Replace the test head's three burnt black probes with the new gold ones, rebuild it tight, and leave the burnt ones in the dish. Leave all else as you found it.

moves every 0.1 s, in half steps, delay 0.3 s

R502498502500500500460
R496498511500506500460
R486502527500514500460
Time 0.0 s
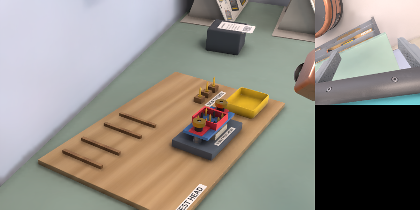C528 R585599380500600500446500416110

R475504547500526500460
R464508563500536500500
R458508574500544500500
R452510579500550500500
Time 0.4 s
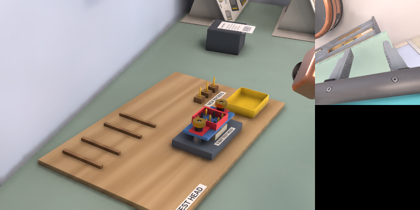C528 R583599383500600500442500419037

R451512583500552500500
R451512583502552502500
R451510583502552502500
R453510583502552502500
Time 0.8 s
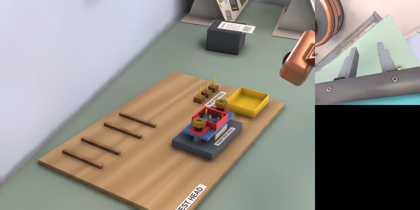C528 R576601395501600499423500436036

R453510583500552500500
R453512583500552500500
R451512583500552500500
R451510583502552500500
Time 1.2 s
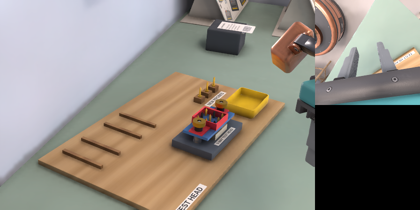C528 R567603409500600499407500462036

R451510583502552502500
R451510583502552502500
R451510583502552502500
R451510583500552500500
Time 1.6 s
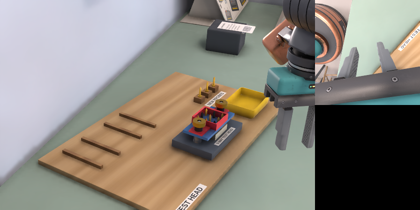C528 R560605420500600499401500486036

R451510583500552500500
R451512583500552500500
R453512583500552500500
R453512583502552500500
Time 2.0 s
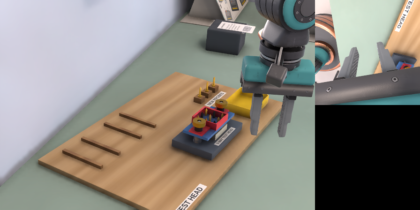C528 R552607432500600500401500514036

R451514583502552500500
R451516581502552500500
R451516581500552502500
R453518581500552502500
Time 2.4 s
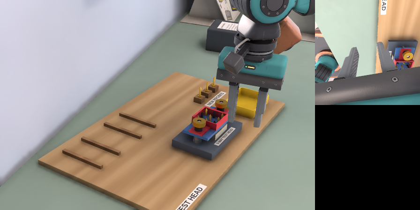C528 R544609445500600500409501540036

R453520583500554502500
R453524581502552500500
R456524574502548500500
R462524565500538500500
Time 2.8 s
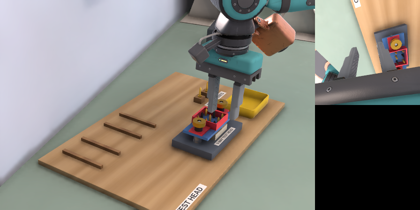C528 R537612457500600500423500564036

R474520549500528500500
hold
hold
hold
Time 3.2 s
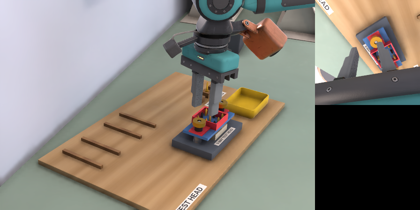C528 R530617468500600500441501581036

R500498502
hold
hold
hold
R504496501
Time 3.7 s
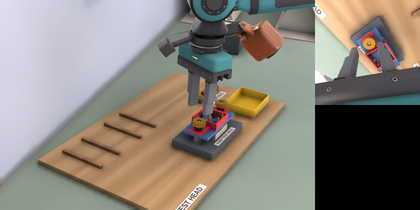C528 R529617469500600500442500582036

R506494501
hold
hold
hold
R502500500
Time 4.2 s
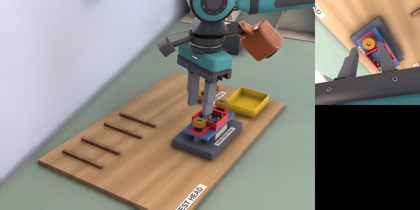C528 R529617470500600500442500582036

R505512503
R505528507
R507542507
R505548505
R504540501
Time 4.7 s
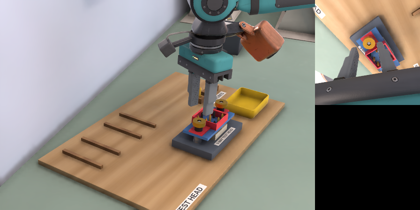C528 R530619470500600500442500582036

R502530502
hold
hold
hold
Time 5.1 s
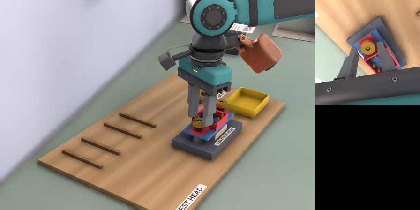C528 R530625470500600500442500582036

R504498499500500500464
hold
hold
hold
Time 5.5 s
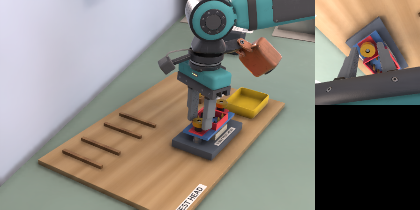C528 R530627471500600500442500582033

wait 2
R504498499500470500500
R504498499500438500500
R504498499500400500500
R504498499500372500500
R504498499498356500500
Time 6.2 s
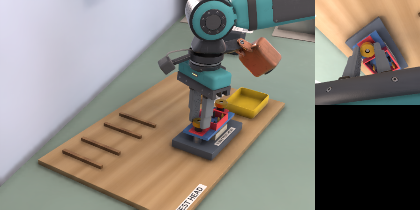C528 R530627471500600500438500578025

R504498499498348500500
R504498499498346500500
R504498499498346500500
R504498499498346500500
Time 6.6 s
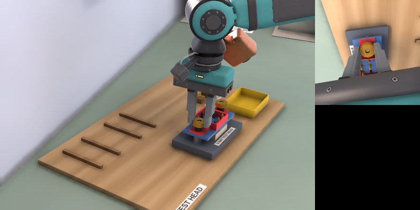C528 R530626471500600500401500515025

R504498499498346500500
R504498499498346500500
R504498499498346500500
R504498499498346500500
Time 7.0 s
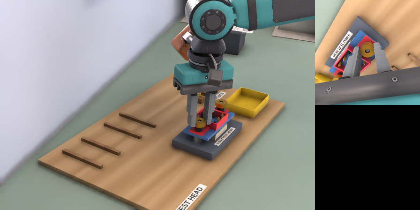C528 R530626471500600500415500447025

R504498499498346500500
R504498499498344500500
R504498499498344500500
R504498499498344500500
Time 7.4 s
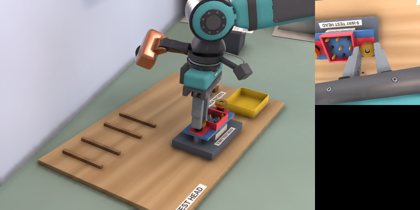C528 R530626471500600500480500402025

R504498499498346500500
R504498499498346500500
R504498499498346500500
R504498499500346500500
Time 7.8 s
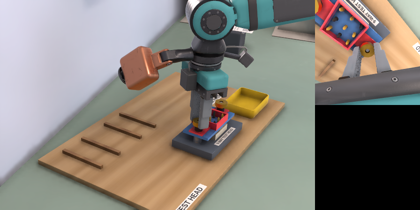C528 R530626470500600500558501419025

R504498499500346500500
R504498499500346498500
R504498501500346500500
R504498501500348500500
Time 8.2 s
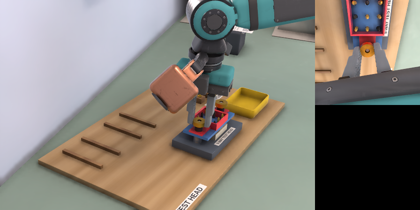C528 R530626470499600500599501487025

R504498501500350500500
R504498499500364500500
R504498499500382500500
R504498499500416500500
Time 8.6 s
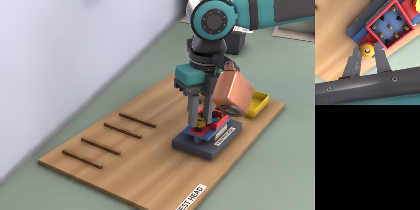C528 R530626470499600500578501563025

R502498500500446500500
R502498500500472500500
R502498500500488500511
hold
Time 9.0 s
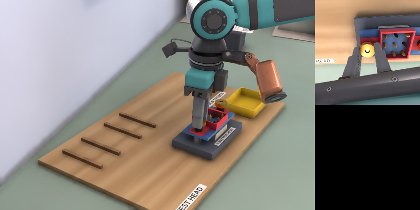C528 R530626471500600500528500596025

hold
hold
hold
hold
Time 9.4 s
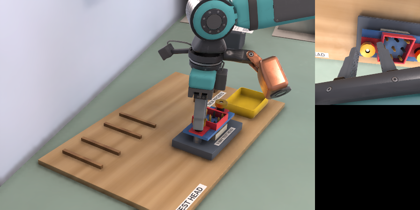C528 R530626470500600500520500598036

R504496501500530500500
R504496501500562500500
R504496501500600500500
R502498500500626500500
R502498500500644500500
R502498500500652500500
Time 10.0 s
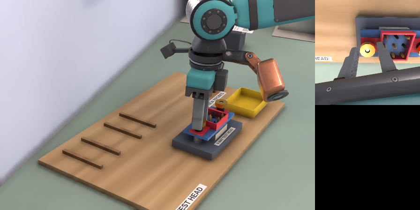C528 R530626470500600500543500590036

R502498502500654500500
R502496502500656500500
R502496502500656500500
R502496500500656502500
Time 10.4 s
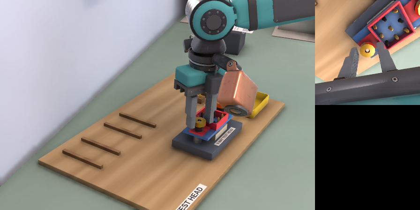C528 R530626470500600500594500534036

R504498499500656502500
R504498499500656502500
R504498501500656500500
R502496502500654500500
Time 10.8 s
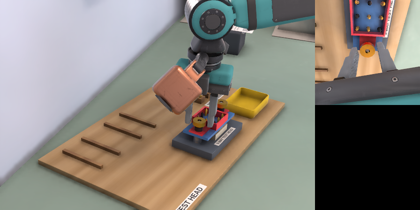C528 R530626470500600500589500454036

R502496502500654500500
R502496500500654500500
R502498500502656500500
R502498500502656500500
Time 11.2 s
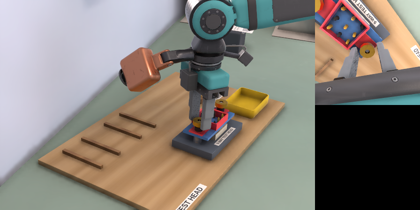C528 R530626471500600499526499403036

R502498500502656500500
R502498500502656500500
R504496501502656500500
R502496502500656500500
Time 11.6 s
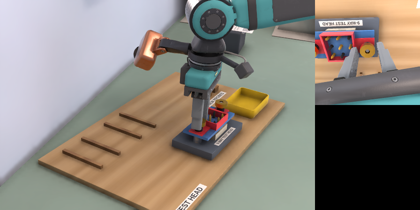C528 R530626470500600499447500416036

R502496502500654500500
R502498500500654500500
R502498500500654498500
R502498500500652498500
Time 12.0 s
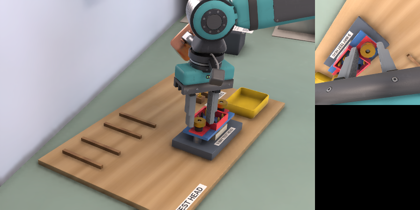C528 R530626471500600500402499482036

R502496500500640498500
R502496502500620500500
R504496501500582500500
R504498501
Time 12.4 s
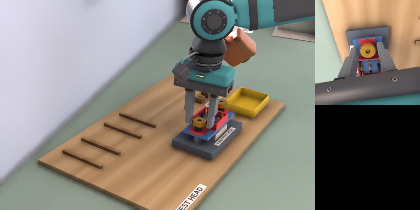C528 R530626470500600500419500559036

hold
R502498500500506500464
hold
R502496500500500500500
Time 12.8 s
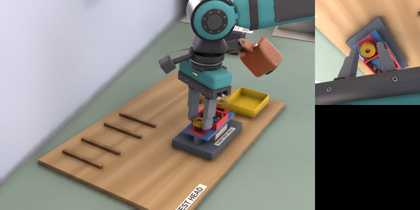C528 R530626470500600500444500583036

hold
R502496500500494500500
R502496500500470500500
R502496500500438500500
R502496500500402500500
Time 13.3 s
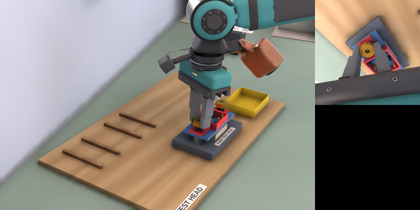C528 R530626471500600500445500583025

R502496500500374500500
R502496500500356500500
R502496500500348500500
R504496499500346500500
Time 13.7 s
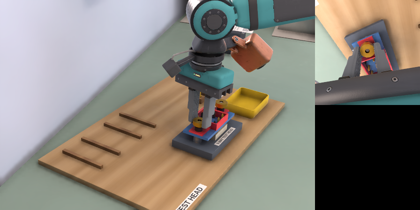C528 R530626471500600500416500555025

R504496499500344500500
R504496499500344500500
R504496499500344500500
R504496499500344500500
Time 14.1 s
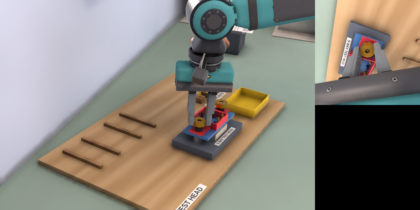C528 R530626471500600500402500478025

R504496499500344500500
R504496499500344500500
R504496499500344500500
R504496499500344500500
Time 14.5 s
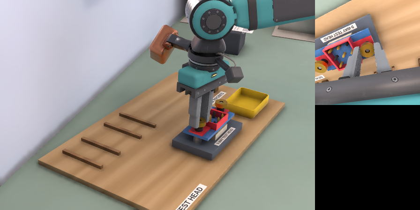C528 R530626471500600500450500413025

R504496499500344500500
R504496499500344500500
R504496499500344500500
R504496501500344500500
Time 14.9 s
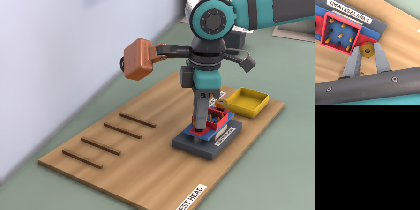C528 R530626470500600500529500404025

R504496501500344500500
R504496501500344500500
R504496501500346500500
R504496501500346500500
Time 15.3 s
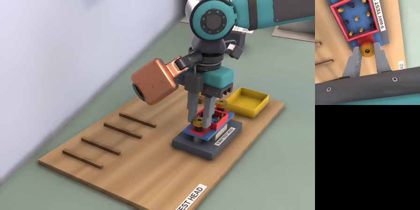C528 R530626470500600500590500456025

R504496501500346500500
R504496501500346500500
R502496502500348500500
R502496502500362500500
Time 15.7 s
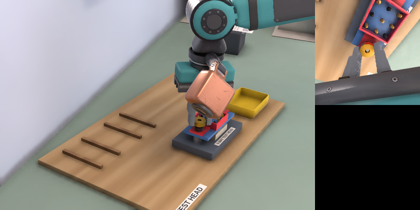C528 R530626470500600500589500546025

R502496502500382500500
R502496500500414500500
R502496500500446500500
R502496500500472500500
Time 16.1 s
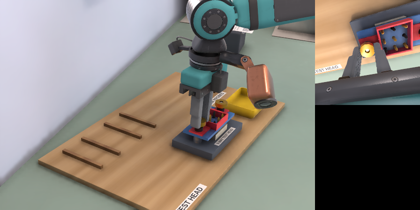C528 R530626470500600500543500590025

R502496500500488500511
hold
hold
hold
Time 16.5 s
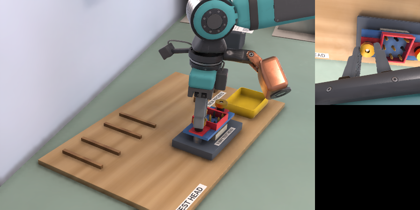C528 R530626470500600500521500598031

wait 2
R502498502500530500500
R502498502500562500500
R502498502500602500500
R504498501500628500500
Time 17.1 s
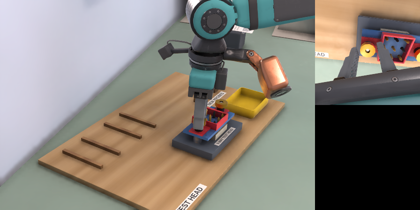C528 R530626470500600500522500598036

R504498499498644500500
R504498499498652500500
R502496500500654500500
R502496502500654500500
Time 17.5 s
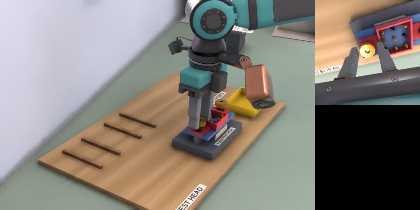C528 R530626470500600500573500568036

R502496502500654500500
R502498502500656502500
R502498500500656502500
R502498500500656502500
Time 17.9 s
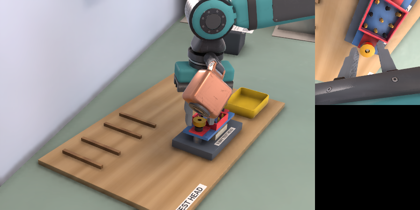C528 R530626470501600500600499494036

R504496499500656500500
R504496501500656500500
R504496501500656500500
R502498502502654500500
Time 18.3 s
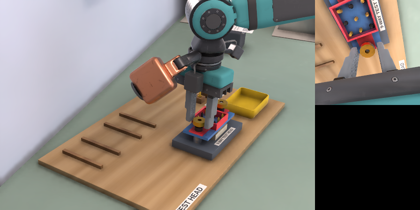C528 R530626470500600500563500422036

R502498500502654500500
R502498500502654500500
R502496500502656500500
R502496500500656500500
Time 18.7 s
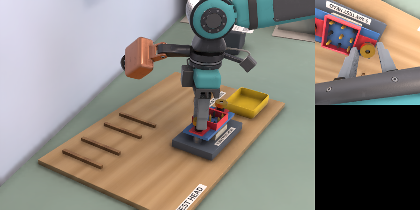C528 R530626471500600499485499401036

R502496500500656500500
R502498500500656500500
R502498502502656500500
R502498502502656498500
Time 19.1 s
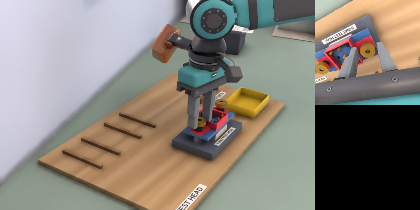C528 R530626470500600499417499444036

R502496502500654498500
R502496500500652498500
R502496500500638500500
R504498499500620500500
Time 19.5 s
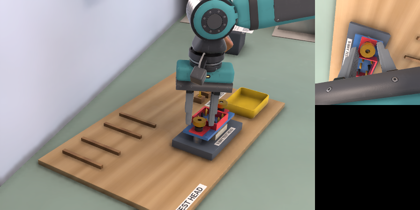C528 R530626470500600500403500523036

R504498499500582500500
hold
hold
R502498502500504500464
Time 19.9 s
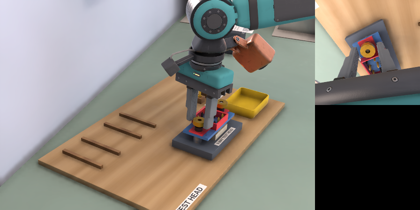C528 R530626470500600500438500579036

hold
R502496502500500500500
hold
R502496500500496500500
